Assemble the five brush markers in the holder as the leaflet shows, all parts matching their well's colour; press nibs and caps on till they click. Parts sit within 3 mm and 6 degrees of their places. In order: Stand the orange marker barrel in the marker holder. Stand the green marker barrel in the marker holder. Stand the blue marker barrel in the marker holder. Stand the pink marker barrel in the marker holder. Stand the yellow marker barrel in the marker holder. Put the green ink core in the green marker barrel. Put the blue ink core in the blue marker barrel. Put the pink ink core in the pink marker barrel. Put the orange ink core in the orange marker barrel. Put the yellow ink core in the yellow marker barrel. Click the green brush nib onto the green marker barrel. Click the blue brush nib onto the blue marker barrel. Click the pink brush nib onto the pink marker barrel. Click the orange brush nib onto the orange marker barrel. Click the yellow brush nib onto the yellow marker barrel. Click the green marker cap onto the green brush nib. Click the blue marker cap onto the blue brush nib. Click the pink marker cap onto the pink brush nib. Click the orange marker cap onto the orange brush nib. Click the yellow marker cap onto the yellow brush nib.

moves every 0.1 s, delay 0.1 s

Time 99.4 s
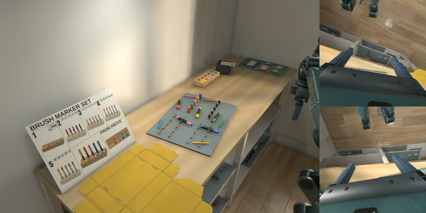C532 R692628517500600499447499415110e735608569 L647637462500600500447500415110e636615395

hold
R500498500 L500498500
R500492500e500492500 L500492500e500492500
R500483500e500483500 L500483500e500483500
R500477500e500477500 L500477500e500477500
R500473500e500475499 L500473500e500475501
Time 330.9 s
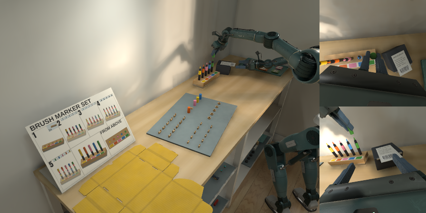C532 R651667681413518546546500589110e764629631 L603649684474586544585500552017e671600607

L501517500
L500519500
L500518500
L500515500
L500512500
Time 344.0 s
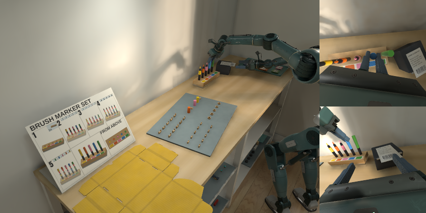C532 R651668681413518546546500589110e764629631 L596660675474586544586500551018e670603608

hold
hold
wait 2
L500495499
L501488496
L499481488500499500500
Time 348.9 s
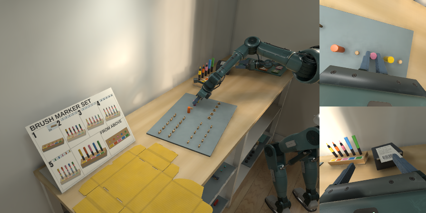C532 R651667681413518546546500589110e764629631 L554687569455586524549501587017e635602587

L500486500
L500480500
L501479500
L500481500
L500489500
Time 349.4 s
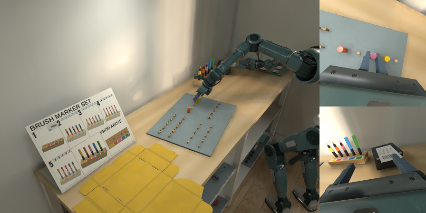C532 R651667681413517546546500589110e764629631 L554680569455586524549501587017e637598588

hold
hold
L502495507500501500500e503494501
L505489514500502500500
L509483526500504500500
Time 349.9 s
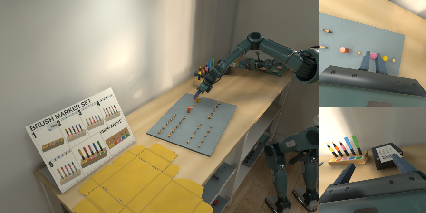C532 R651668681413518546546500589110e764629631 L555676570456586525549501587017e638595588

L512479537500506500500
L515477545500507500500
L517478548500507500500
L517479550500508500500
L517481551500508500500e525491511
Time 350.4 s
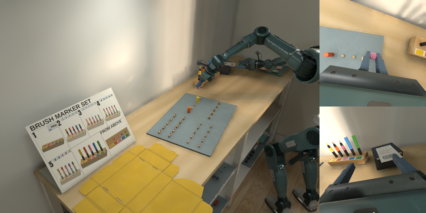C532 R651667681413518546546500589110e764629631 L561666590458586529558501581017e650589596

L517482551500508499500
L518482552501508500500
L518483551501508500500
L518483551501508500500
L517484552500508500500
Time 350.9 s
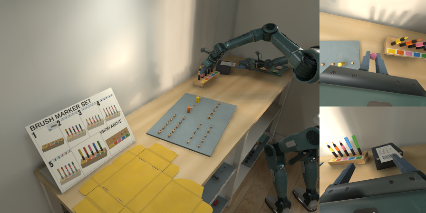C532 R651667681413518546546500589110e764629631 L571656617463586535569500572017e663587601

L517485552500508500500e513500504
L518486552500508500500
L518487552501509500500
L518490553501509500500
L517493551501508500500
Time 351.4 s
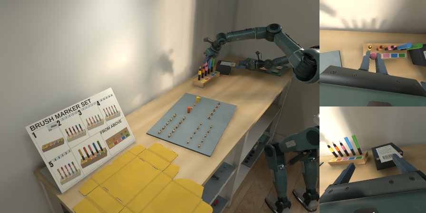C532 R651667681413518546546500589110e764629631 L581648644469586540579500561017e669588604

L515500544500507500500
L512506534500505500500e496510501
L507509521501503500500
L503509510
hold
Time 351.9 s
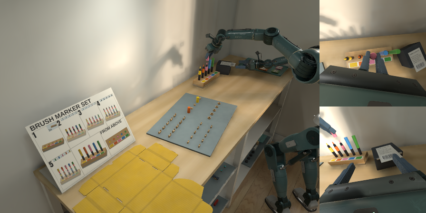C532 R651668681413518546546500589110e764629631 L588649665473586544586500552017e668594605

hold
hold
L500500500
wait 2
L499504500
L499509499
L499515499
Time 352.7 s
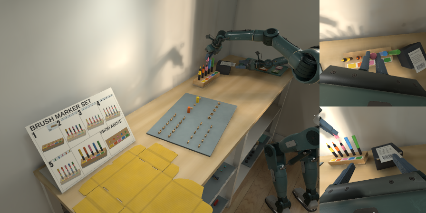C532 R651667681413518546546500589110e764629631 L588650666474586544586500552017e668595605

L500518500
L500518500
L500515500
L500512500
L500510500
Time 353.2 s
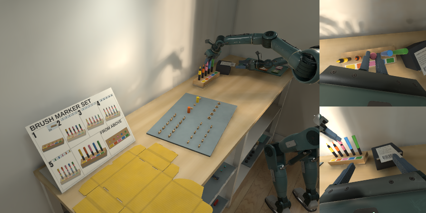C532 R651668681413518546546500589110e764629631 L588659666474586544586500552017e667599606

L500509500
L500511500
L500512500
L500510500
L500506500
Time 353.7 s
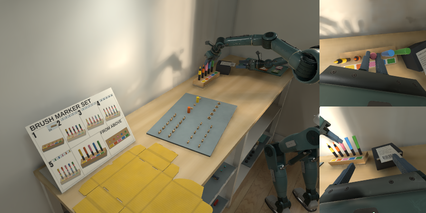C532 R651667681413517546546500589110e764629631 L588661666473585545586500552017e667601607

L500501500
L500498500
L500495501
hold
hold
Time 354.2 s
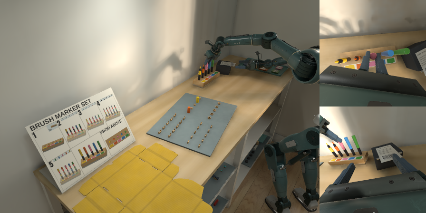C532 R651668681413518546546500589110e764629631 L588659666474586544586500552017e667600607

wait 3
L500501500e499497499
L500503500
L500504500
L500503500500500500514
L500501500500500500513
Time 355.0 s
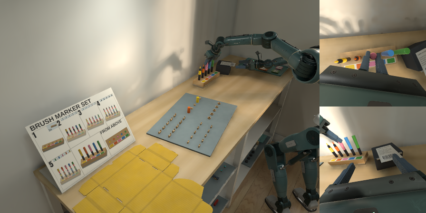C532 R651667681413518546546500589110e764629631 L588660666474586544586500552017e667600606

hold
hold
hold
hold
L501495499
L501489497
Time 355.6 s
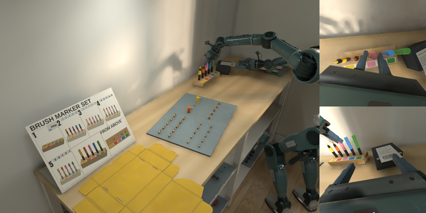C532 R651668681413518546546500589110e764629631 L588661666474586544586500552030e667600606

L500479491
L498473484500499500500
L493474474500497500500
L489479464500496500500e503477494
L484488456500495500500
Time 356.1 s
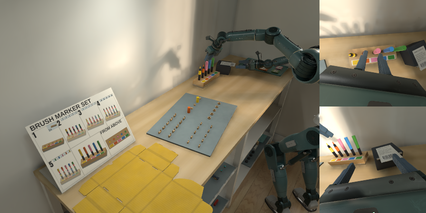C532 R651667681413517546546500589110e764629631 L586649657472586544584500554030e670593606

L482495452499494500500
L480501450499493500500
L480504450500493499500e488491493
L480507449500493499500e485491491
L480509450499494500500e483494491
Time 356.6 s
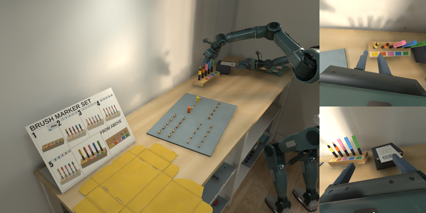C532 R651667681413517546546500589110e764629631 L576648631468586540577500563030e667585602

L481510451499494500500e481496491
L480511451499494500500
L480512451500493500500
L480513451500493500500
L481513451500494500500
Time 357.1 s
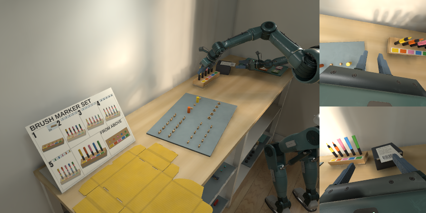C532 R651667681413518546546500589110e764629631 L565654605463586536569500572030e657583597

L481514451499494500500e473502484
L481515451499494500500
L481516452500494500500
L481517452500494500500
L481517453500494500500
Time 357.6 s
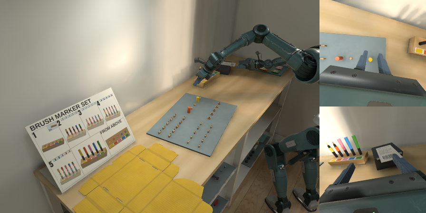C532 R651667681413518546546500589110e764629631 L555661579460586531561500579030e643586589

L481518453500494500500
L481520454500493500500
L483522457499494500500e475514475
L485523462499495500500
L489519472500496500500
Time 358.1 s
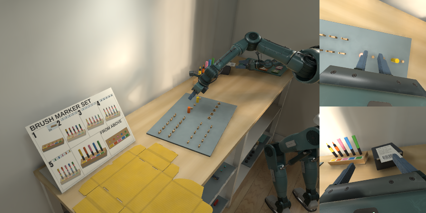C532 R651667681413518546546500589110e764629631 L545672555457587526552500585030e629593577

L493514483
L497506493
hold
L500500500
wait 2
L500506501500499500500
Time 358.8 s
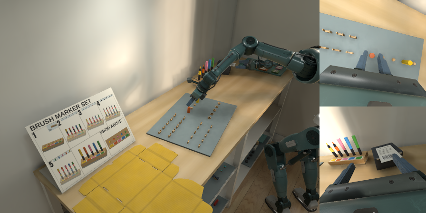C532 R651668681413518546546500589110e764629630 L543677549457587525550500587030e624597571

L500513501500499501500
L500520501
L500522500
L500518500
L500510500
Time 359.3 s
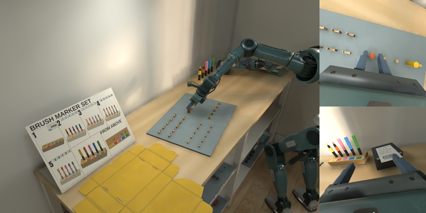C532 R651668681413518546546500589110e764629631 L543685549456586525549500587030e622601570

L500504500
hold
hold
L500500500500500500470
hold
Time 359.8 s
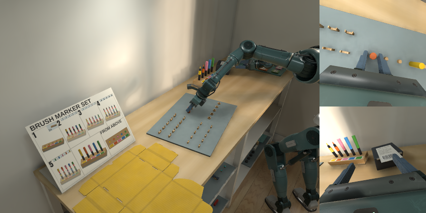C532 R651667681413518546546500589110e764629630 L542687549456586525549500587030e622603570

hold
hold
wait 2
L500499500
L500497500
L500493500
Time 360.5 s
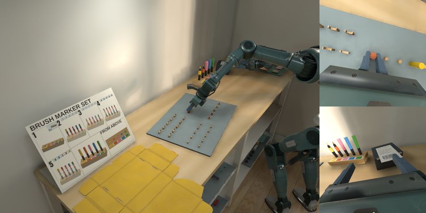C532 R651667681413518546546500589110e764629630 L542687549456586525549500587017e622603570

L500486500
L500480501
L500479500
L500482500
L500490500e502492500
